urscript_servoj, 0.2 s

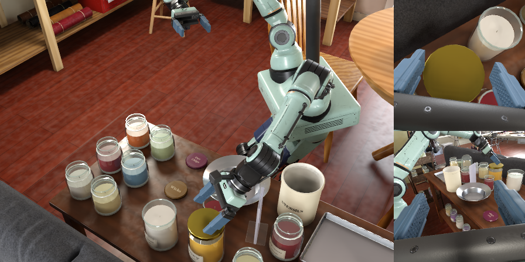R joints 20 15 18 97 57 92 57, 319 -67 350, -21 97 -7, 97 22 7, 94. L joints 56 27 12 61 26 45 116, 423 624 183, 67 4 -74, 5 -100 0, 94. Torso joints 273. Camera 546 1302 1090, -12 -74 -66, -98 18 -3
servoj([0.3442, 0.2582, 0.3143, 1.6926, 0.9912, 1.6094, 0.9924]) # right
rq_move(0) # right
servoj([0.9749, 0.4772, 0.2155, 1.0719, 0.4497, 0.7882, 2.0190]) # left
rq_move(0) # left
set_torso([0.273])

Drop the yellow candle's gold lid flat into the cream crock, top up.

servoj([0.9907, 0.5053, 0.2346, 1.0998, 0.4626, 0.7394, 1.9805]) # left
